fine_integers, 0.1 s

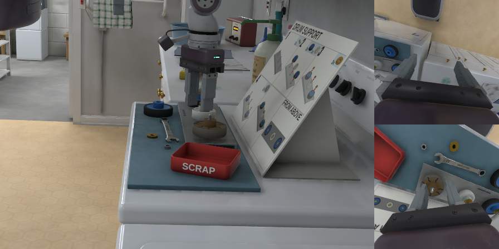R 526 -291 96, 0 0 -100, -47 88 0, 44. L 356 184 252, 1 0 -100, 0 100 0, 94. Base. Camera 325 -1400 370, 15 95 -28, 99 -14 6
52590,-29068,9565,7682,-30441,2,4430,35598,18425,25176,5,31361,-29,9400,0,0,0

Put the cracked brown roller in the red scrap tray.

55098,-29540,8338,7671,-30491,31,4430,35586,18419,25168,5,31369,-30,9400,8,-5,0
